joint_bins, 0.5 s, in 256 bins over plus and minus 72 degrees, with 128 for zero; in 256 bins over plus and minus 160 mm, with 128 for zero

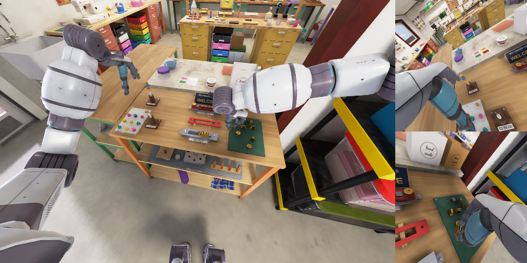R joints 114 34 -119 111 -116 93 -35, 645 -159 928, -3 2 -100, 45 -89 -3, 4, tips 21 40 153, 24 74 154, 9 55 81. L joints 57 38 -10 103 38 -96 16, 763 381 1098, 0 0 -100, -100 0 0, 119, tips 21 13 152, 30 -130 154, 6 -130 154. Torso joints 513. Base. Camera 168 5 1477, 62 4 -79, 6 -100 0

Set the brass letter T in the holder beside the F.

130 113 128 130 113 104 90 0 129 128 128 128 128 128 128 129 128 128 128 128 128 128 128 128 255 128 128 128 128 128 128 128 128 128 128 128 128 128
